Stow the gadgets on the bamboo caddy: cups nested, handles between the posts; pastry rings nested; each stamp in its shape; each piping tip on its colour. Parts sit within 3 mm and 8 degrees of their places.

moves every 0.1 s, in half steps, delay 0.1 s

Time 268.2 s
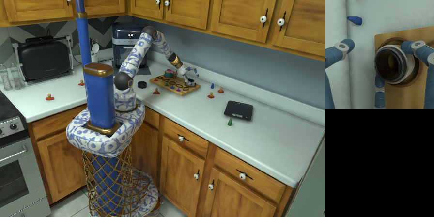C529 R567681683569572505429570494078t500448647i539523647m462522647e485586627

Ri506504500m494504500
Ri506503500m494503500
Ri504502500
hold
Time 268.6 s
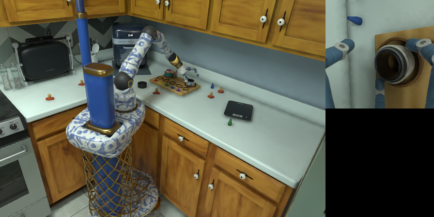C529 R567681683569572505429570494090t500448647i547527647m454527647e485586627

hold
hold
R500488500t500495500m499501500
R497476500
R487472498503504502500
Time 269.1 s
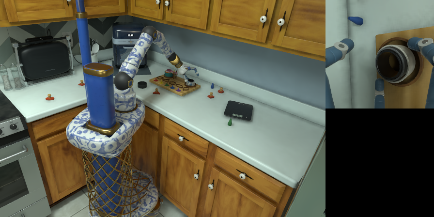C529 R567680683570572505429570494095t500446647i548528647m451528647e485585627

R474476495507508508500
R456484495511514513500
R438494494514520518500
R426498493517524520500
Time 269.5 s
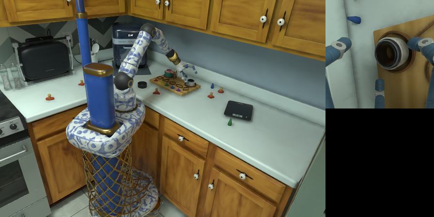C529 R560676682565576505424565504097t500444647i548528647m451528647e483581624

R422500492518526523500
R419500492518526523500
R416500493515526523500
R416500493515528523500
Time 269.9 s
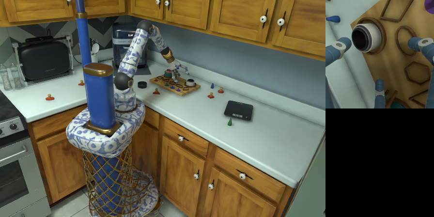C529 R543676681554584504418552526097t500444647i548528647m451528647e478576619

R416502493512530524500
R416506493512530524500
R413508493512530524500
R415508495511530523500
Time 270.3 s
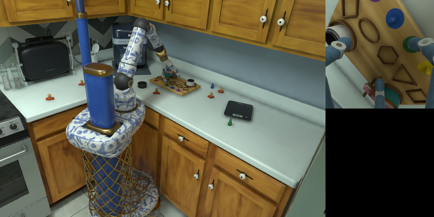C529 R525677679541591503419535547097t500444647i548528647m451528647e474572616

R415508495508530523500
R413510493508530523500
R413510493508532523500
R413510493505532524500
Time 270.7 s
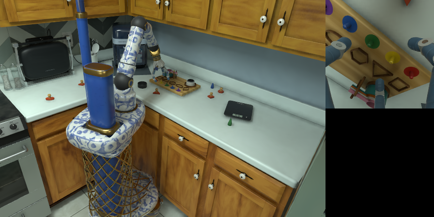C529 R507678678527596502427519566097t500444647i548528647m451528647e471570613

R412510495505532524500
R412510495503532522500
R413508493502532524500
R419508495501530523500
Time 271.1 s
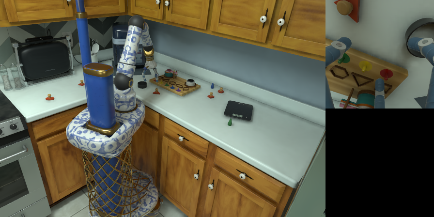C529 R488680677513599501443507582097t500444647i548528647m451528647e468569612

R428508497501526518500
R447504498501520513500
R466502500498512509500
hold
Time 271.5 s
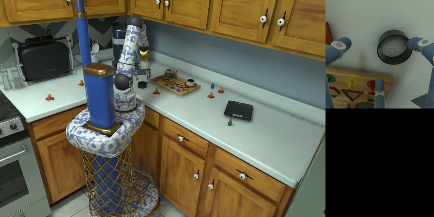C529 R474681676502600500457501590097t500444647i548528647m451528647e465568612

hold
R500500500
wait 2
R498508499
R496518499502500501500
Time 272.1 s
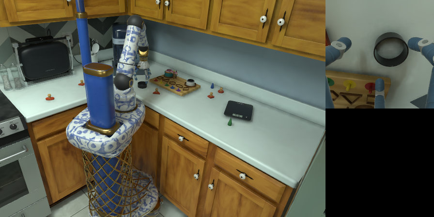C529 R473682676501600500458501591097t500444647i548528647m451528647e465568612

R496536502
R497546500
R500540500
R500526500
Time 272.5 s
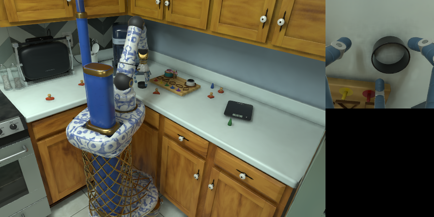C529 R472688676500600500458500591097t500444647i548528647m451528647e467570616

R500512500
hold
hold
R501500498
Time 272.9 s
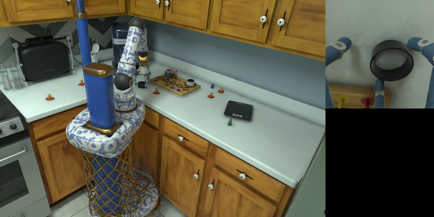C529 R473692676500600500458500591097t500444647i548528647m451528647e467572618

Ri494496500m506496500
hold
Ri494496500m506496500
Ri494497500m506497500
Ri494497500m506497500
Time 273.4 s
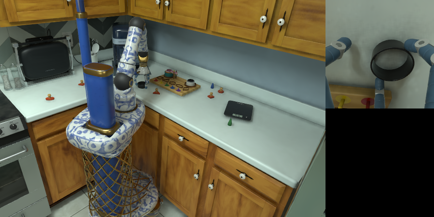C529 R473692676500600500458500591089t500444647i544525647m456525647e467572618

Ri493497500m507498500
hold
Ri492499499m508499499
Ri492501499m508500499
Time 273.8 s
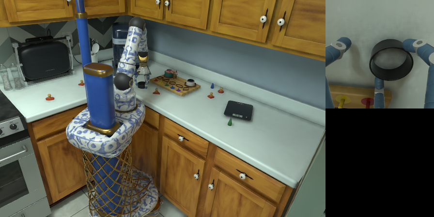C529 R473692676500600500458500591087t500443647i542523647m457524647e467572618

Rm508501499
hold
hold
R500488500
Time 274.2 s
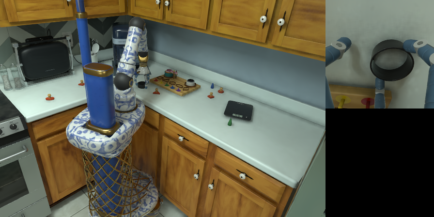C529 R473692676500600500458500591087t500443647i542524647m457525647e467572618

R503474500
R517460500
R536452502
R559450501
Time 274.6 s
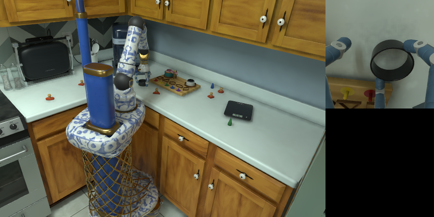C529 R475686676500600500458500591087t500443647i542524647m457525647e467570615

R577454500
R593466501
R603480501
R608486502
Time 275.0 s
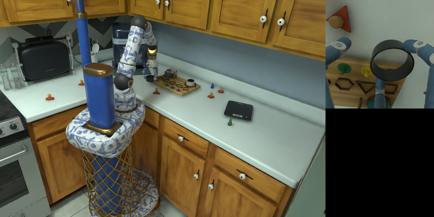C529 R492678677500600500458499591087t500443647i542524647m457525647e471569611

R610486502
R608488502498500499500
R608490502
R608488502
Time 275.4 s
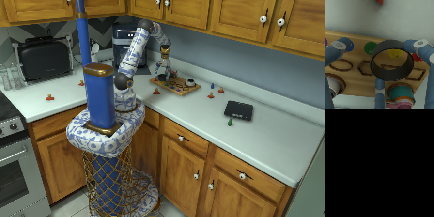C529 R514675677499600500458500591087t500443647i542524647m457525647e480573613

R609488500
R609488500
R610488502
R610490502
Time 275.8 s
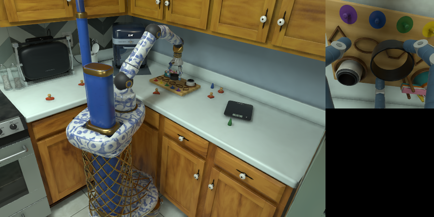C529 R538673677499600499458500591087t500443647i542524647m457525647e491580615

R606494501
R593500501
R576504501
R553506502
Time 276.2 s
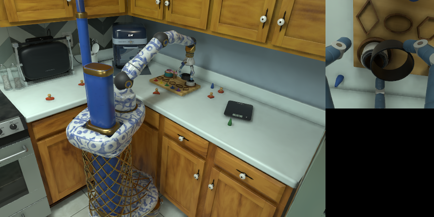C529 R558672677499600499458500591087t500443647i542524647m457525647e502592619

R534506500
R520504500
R512502501
R509502502
